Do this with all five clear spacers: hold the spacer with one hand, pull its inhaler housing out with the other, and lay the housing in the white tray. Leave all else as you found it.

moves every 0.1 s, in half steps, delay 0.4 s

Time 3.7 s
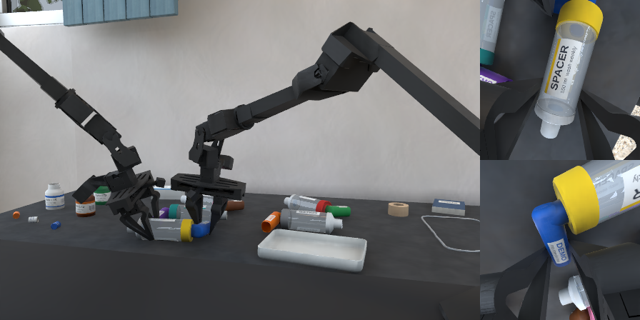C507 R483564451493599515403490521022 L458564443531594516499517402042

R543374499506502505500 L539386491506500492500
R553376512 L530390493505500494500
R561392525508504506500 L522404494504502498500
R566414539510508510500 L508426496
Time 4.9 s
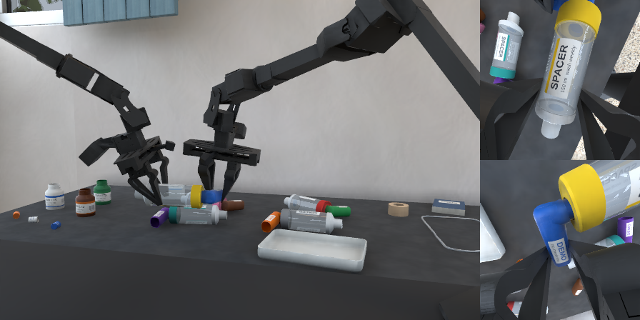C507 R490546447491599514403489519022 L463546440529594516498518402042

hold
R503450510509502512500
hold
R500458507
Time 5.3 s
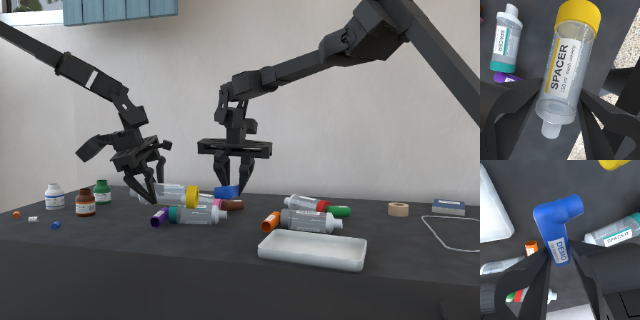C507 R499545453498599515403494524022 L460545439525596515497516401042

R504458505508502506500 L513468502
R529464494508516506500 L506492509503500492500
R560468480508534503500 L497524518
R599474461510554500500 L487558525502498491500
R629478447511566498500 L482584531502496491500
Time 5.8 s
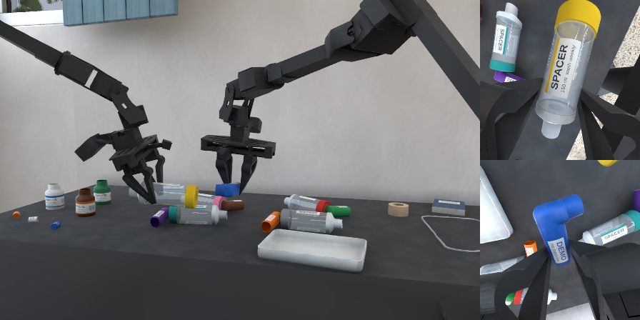C507 R499544454494599516403491524022 L460545439525596515497516401042

R649484437512574497500 L486588529502496491500
R657490432514576498500 L492578521
R660496429514576498500 L498554513
R654500430517572498500 L501530508501500496510
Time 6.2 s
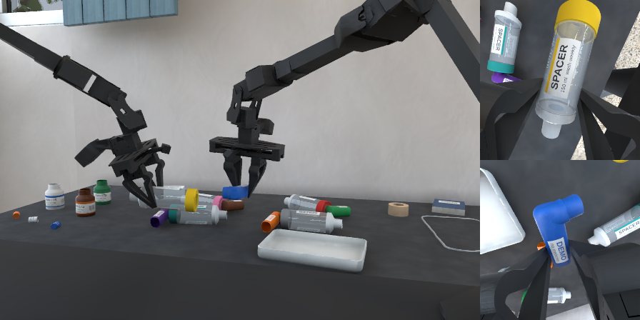C507 R506545450498599517408491538022 L460549440527595516497517402042

R629514441516560499500 L502508507502498497506
R597528457514542498500
R558530476508524499500 L502494507
R528520489
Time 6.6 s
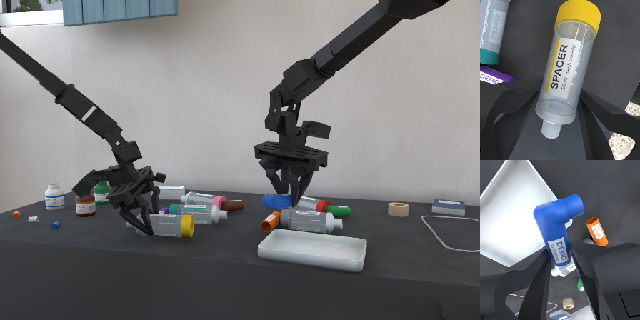C507 R530547438509598519432492573022 L457563443529594516499517401042

R511506498 L504494505500500497500
hold
L504492505
R504492505
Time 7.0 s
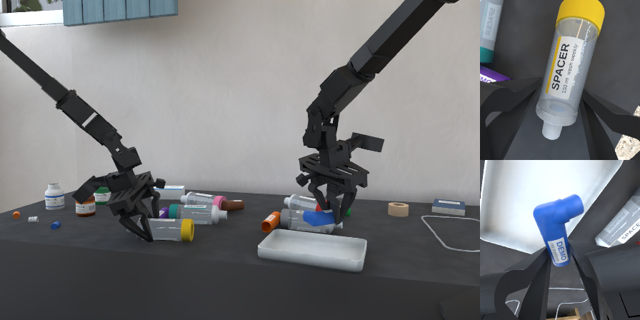C507 R547553429517596520455489589022 L457565444530594517499518402048

R504494505 L502492507502500497519
R506508505502500501500
R509524504500498503500 L502490494
R512540504 L497466488
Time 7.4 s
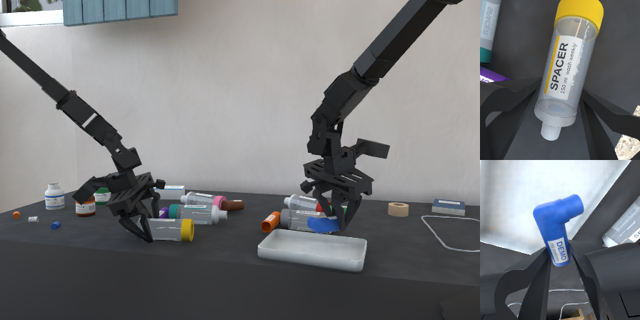C507 R548555428517596521456489589022 L457565443530594516499517401048

R512546504 L491436486
R510536503 L487390500502506497500
R506522502502502501510 L493360530504510491500
R505510504502502501507 L504382582504518491500
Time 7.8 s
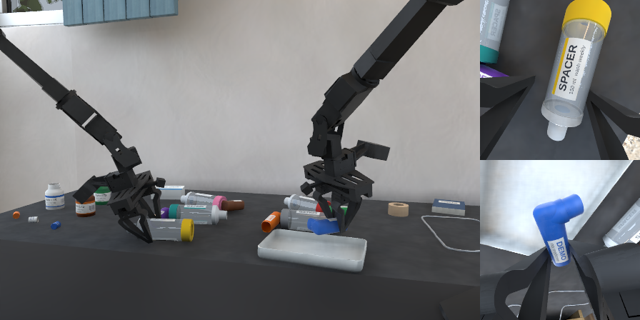C507 R548556428517596521456488589022 L457565445531594517500518402066

L516420636504522491500
L525452671506526492500
R504494505 L530472681505528494500
R502474507504500501500 L534476679505530494500
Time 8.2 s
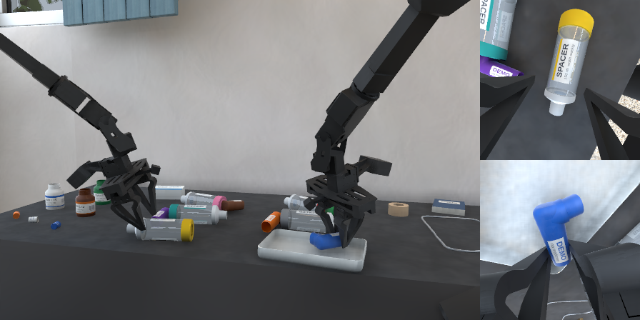C507 R550563428516597521455489589024 L454556443529595515496517402066

R500450510506500502500 L536474679506530492500
R498420509 L538474677507530490500
R496398509 L540476671509528492500
R494400508 L541494640508522493500
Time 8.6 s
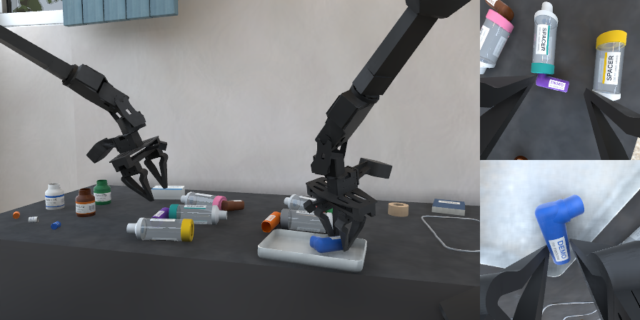C507 R550564428516597520455488589029 L457548465533594512480519404066

R494414508508498506500 L540510600506516492500
R493436510 L538512556505510494500
L533500527
R493468512508500503500 L522486514
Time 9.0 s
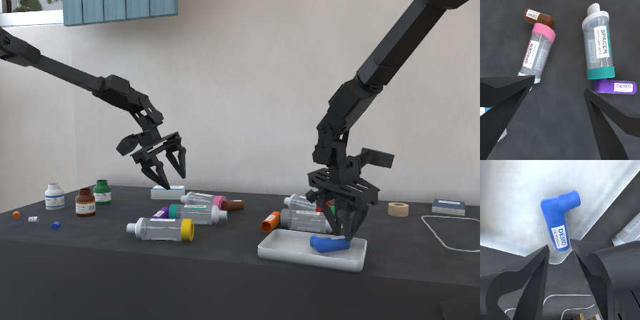C507 R550557427517597520455489589029 L462547493537593508463522410066

hold
hold
hold
L526492502
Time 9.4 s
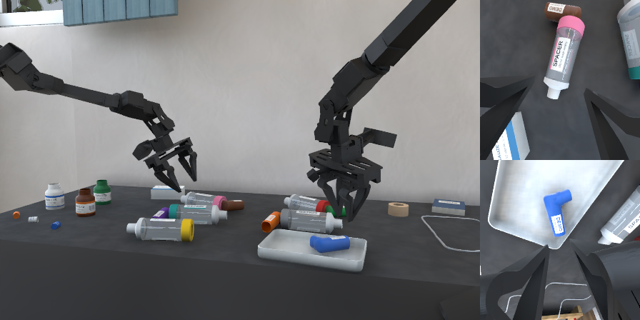C507 R550549427516597520454489588029 L467552504538592506458523412066

R491476516 L542512501504504495500
R481476526506494505500 L550532500
R466474542506488505504 L553538499504502495500
R444468573506476505500 L543524499
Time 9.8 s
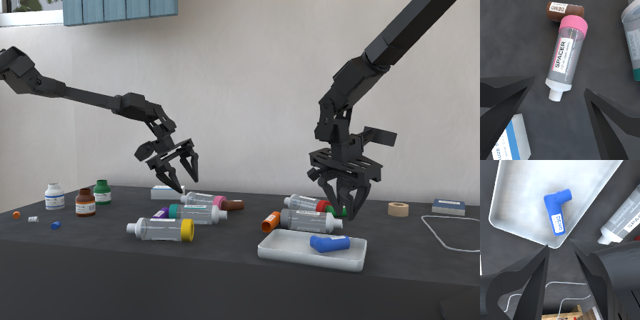C507 R551549426516597520454489588029 L468553505538592506458523412066

R423462597508468506503 L530504503505500494460
R406452617512462507500 L521486506505500494460
R395444624514460508500 L517478508505500494460
R393440627514458508500 L514476505505500494490
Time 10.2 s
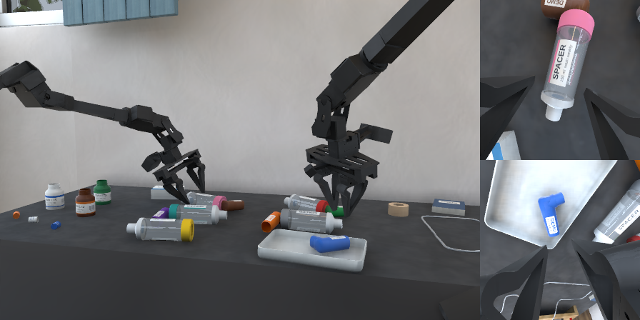C507 R548548430514597522451488587033 L473561505538592505457523413066

R395438628515458506505 L512468504504500495490
R395436628515460506500 L511432506506500495490
R395436628518460506503 L510390503509498494500
R395438628518460506500 L523354482518490499500
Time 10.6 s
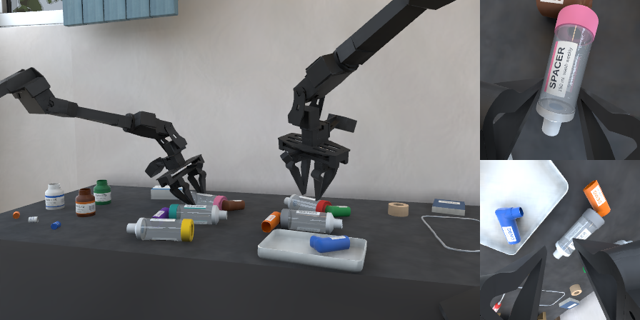C507 R536543447507596527435483574036 L474563505539592505457523413043

R401444623518462506500 L539330454530480503500
R426470610516472505500 L557350420538474506500
R453494590514482505500 L565390399540476507500
R478504563 L555422416532484504500
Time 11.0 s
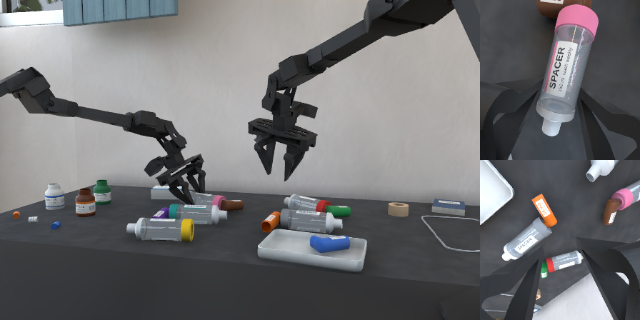C507 R521536466498594534420478556044 L473562504537593505457522412043

R493498542 L535438453523492499500
L513442492
hold
L500442513509496492500
